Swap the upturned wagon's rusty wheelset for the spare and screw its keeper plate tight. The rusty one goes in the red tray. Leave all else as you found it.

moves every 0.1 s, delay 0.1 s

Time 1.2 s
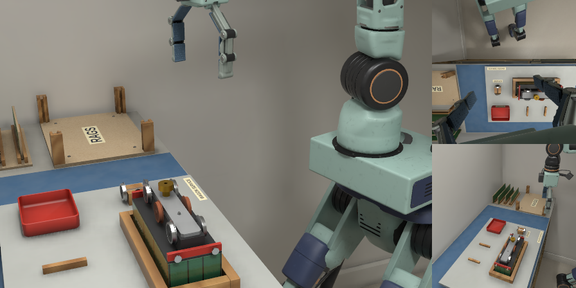C523 R491572519499600500560500420138e574497550

hold
B502502500
B506509500
B512517500
B518524500
B521529500
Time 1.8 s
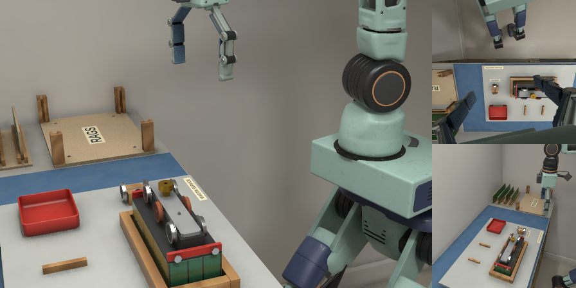C523 R492572512499600499560500420138e574497542

B523531501
B521529501
B519526500
B514520500
B509511500
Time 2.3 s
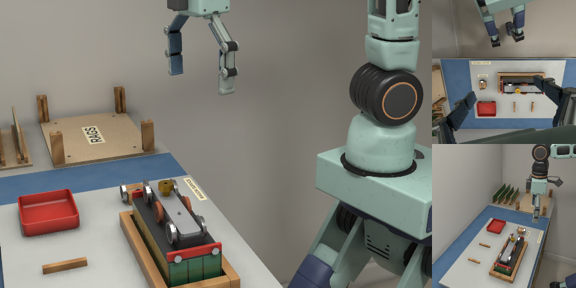C523 R492572493499600500560500420138e575497524

hold
hold
hold
hold
hold
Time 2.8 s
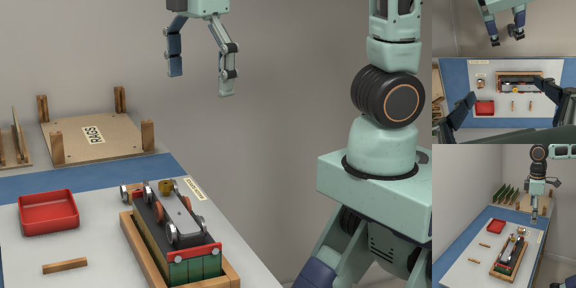C523 R492572492499600500560500420138e574497523

R499501498500504500460
R497503495500510499460
R493505491500519499460
R490508487500528500460
R488509484501533500460
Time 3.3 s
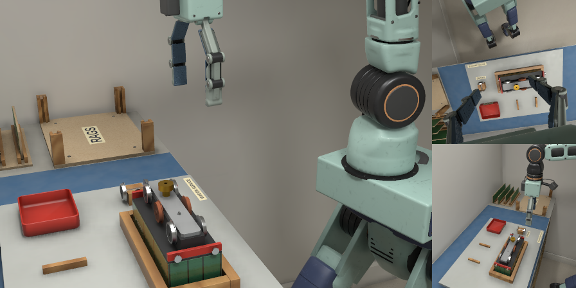C523 R489574489500600500536500407107e570497522

R488510483500536500460
R487510482500538500460
R488510482500538501460
R487510482500538501500
R487511483500538500500
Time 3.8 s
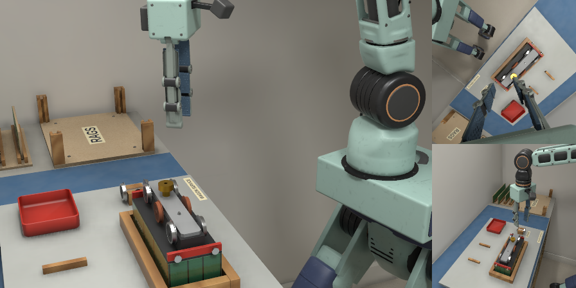C523 R483580479500600500467500406038e561499517

R488515484500535500500
R490519487500531501500
R494517491500523501500
R496513495500514500500
R498506497500506500500
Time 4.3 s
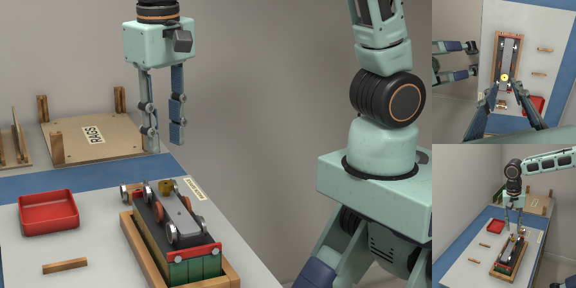C523 R478588473501600500426501432038e554501513

hold
hold
hold
hold
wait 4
R500502500500504500500
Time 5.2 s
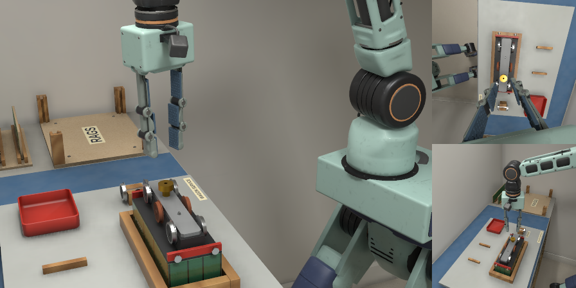C523 R478588472500600500425500434038e554502513

R500503500500509501500
R500506501500516501500
R500508501500523500500
R500511500500530500500
R500512500500533500500
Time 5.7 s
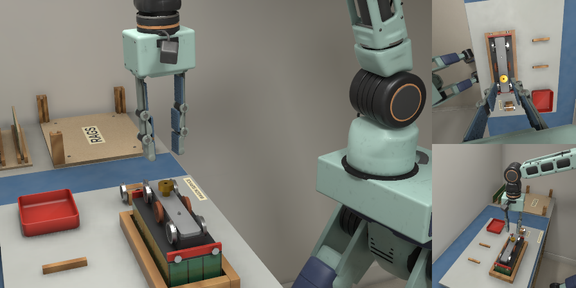C523 R478591473500600500409500458038e554502512

R501511501500534500500
R500512501500534500500
R500511501500533500500
R500512501500532500500
R501513500500525500500
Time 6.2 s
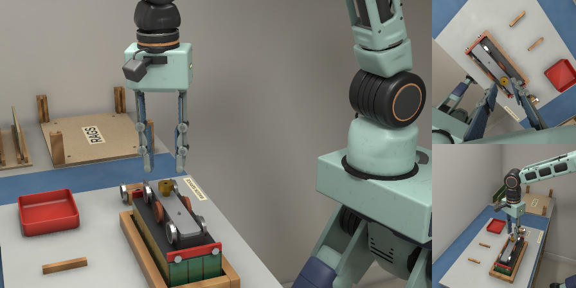C523 R478598473500600500402500520038e553502510

R500514500500516501500
R500514500500508500500
R500511500
R500507500
R500502500500500501479
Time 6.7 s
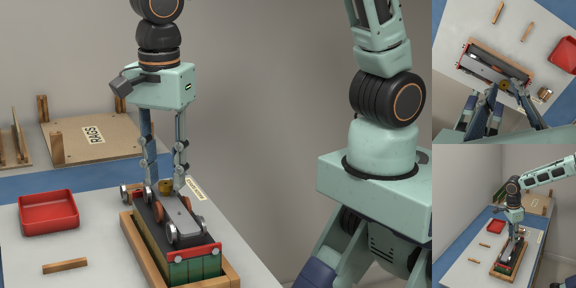C523 R478605473500600499408501540038e551503509

R500500500
hold
hold
hold
hold
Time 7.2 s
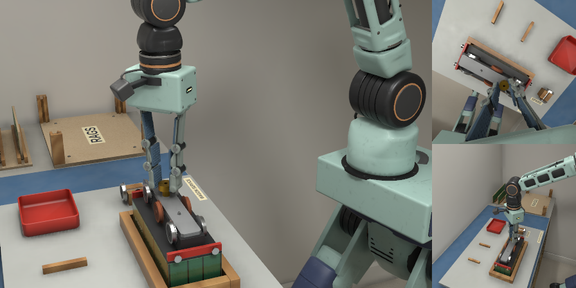C523 R478605473499600499408500540025e552503509

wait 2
R500500500500477500500
R500500500500455500500
R500500500500447500500
R500500500500446500500
R500500500500447499500
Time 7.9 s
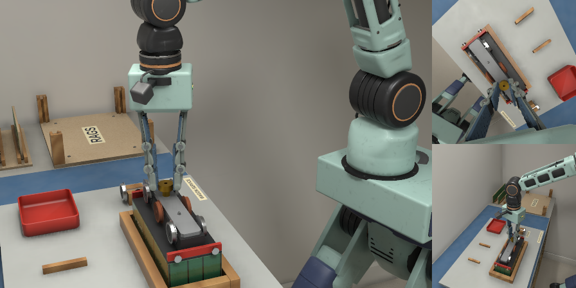C523 R478605473499600500402499479025e551503511

R500500500500446499500
R499500500500447500500
R499500500500446500500e496500508
R499500500500446500500
R499500500499446499500
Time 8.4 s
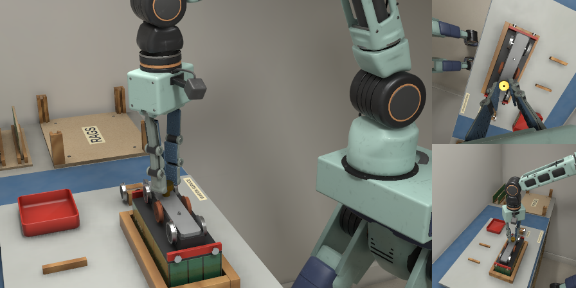C523 R478605473500600500465500406025e549503514

R499500500499447499500
R499500500499447500500
R500500500499446501500
R500500500499447500500
R499500499500446500500
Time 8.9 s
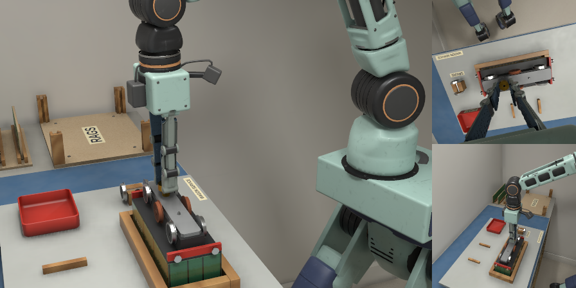C523 R478605473500600500560500420025e548503516

R500500499500446500500
R500500499499446500500
R500499500499446500500
R500499499500447499500
R500499499500447499500
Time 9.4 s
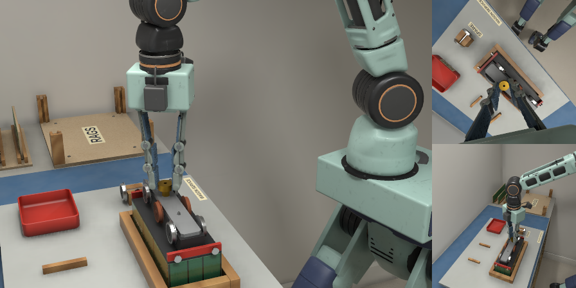C523 R478605473499600500600501508025e546503518

R500499499499447500500
R500499500499447500500
R501499500499446500500e495502510
R501499500500446500500
R501499500500447500500
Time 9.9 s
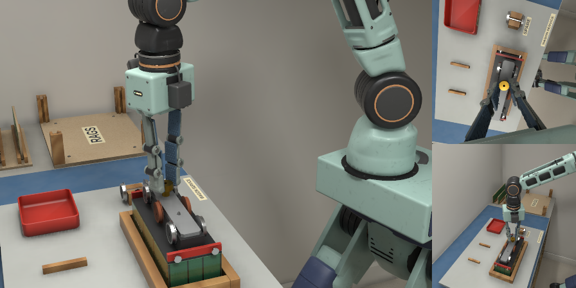C523 R478605473500600500547500588025e544504522

R500499500499451499500
R500499500500466499500
R500499500500484500510
R501499500500494500508
hold
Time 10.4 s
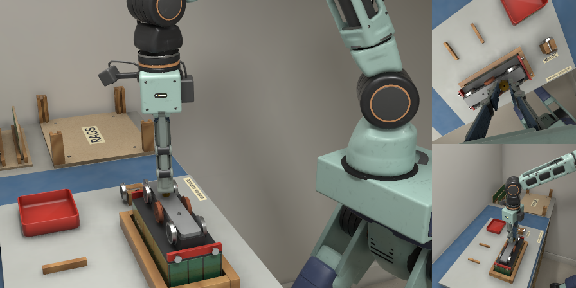C523 R478605473500600500486500599028e543505525

R500501501500500500500
R499501501500504500500
R500500500500523500500
R500500500500543500500
R501500500500551500500
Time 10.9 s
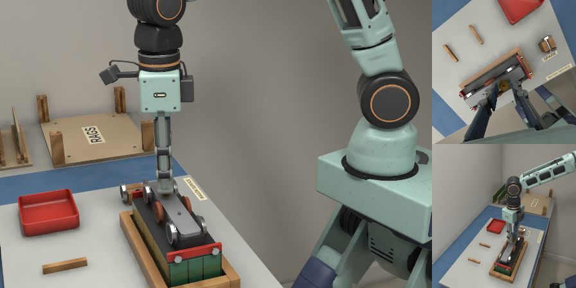C523 R478605473500600500509500600033e543504523

R500500500501553500500
R500500500501554500500
R500500500501554500500
R500500500500554501500
R500500500500553501500
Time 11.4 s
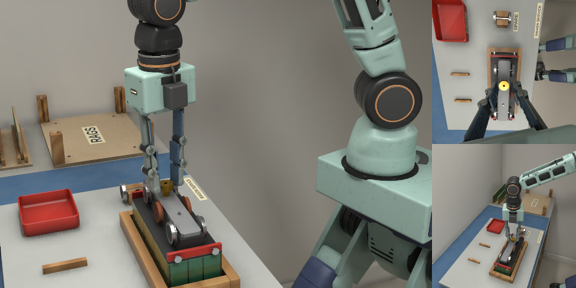C523 R478605473500600500589500546033e546503519

R500500500500555500500
R500500500501555500500
R500500500501554500500
R500500499500553500500
R499500500500554500500
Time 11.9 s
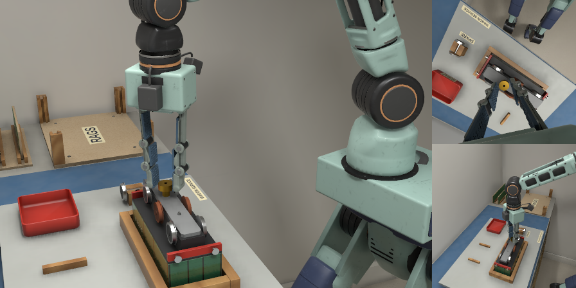C523 R478605473500600500586500449033e548503516

R500500500500553500500
R500500500500554500500
R500500500501555500500
R500500500501554500500
R500500500500554500500e502499499
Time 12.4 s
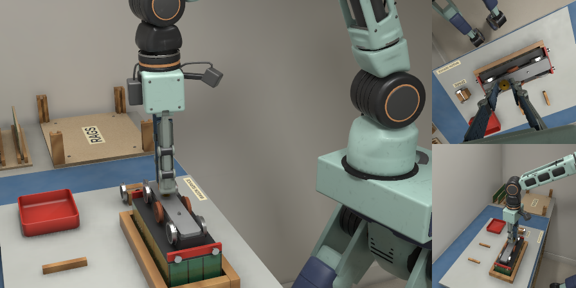C523 R478605473500600500502500400033e549503513

R500499500500554501500
R500500500501553500500
R501500499501555500500
R500500500500555500500
R500500501500553501500
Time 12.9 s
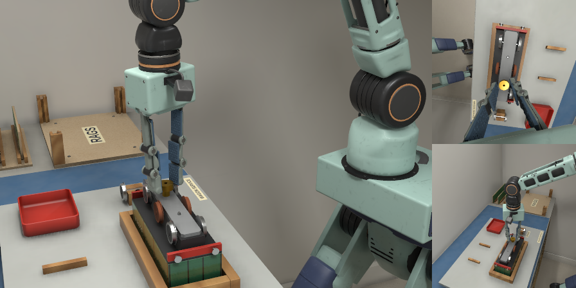C523 R478605473500600500417500445033e550503511

R500500500500554500500
R500500499500554500500
R500500500501550500500
R500500500501531500500
R500500500500512500500
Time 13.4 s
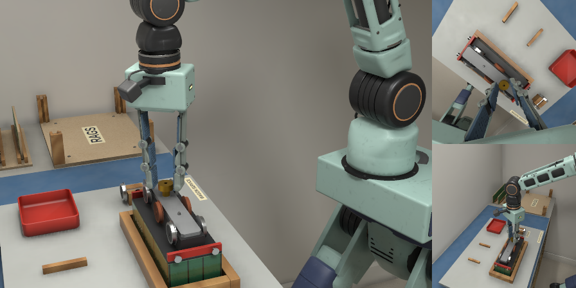C523 R478605473500600500407500536033e552503509

hold
R500500501500500500489
R500500500
hold
hold
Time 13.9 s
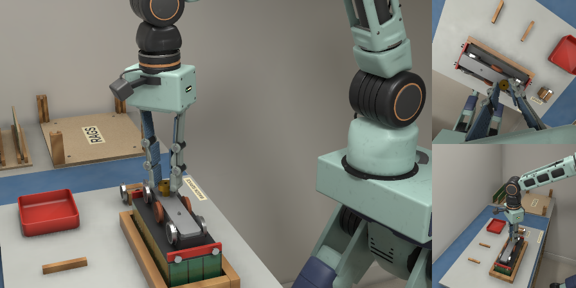C523 R478605473500600500408500540025e552503509

hold
R500500500500500500496
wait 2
R500500500500477500500
R500500500500455500500
R500500500499447500500
R500500500499448500500
R500500500500447500500
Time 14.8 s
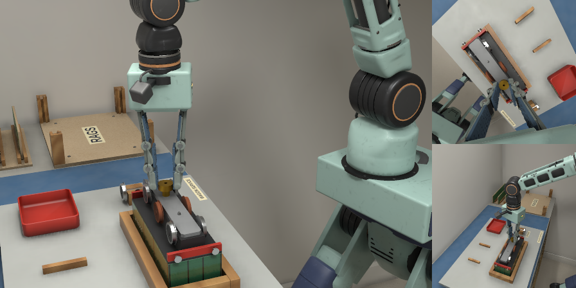C523 R478605473500600500402500479025e551503510

R500500500500446500500
R500500500500446500500e496500508
R500500500500447499500
R500500500499447499500
R500500500499448499500
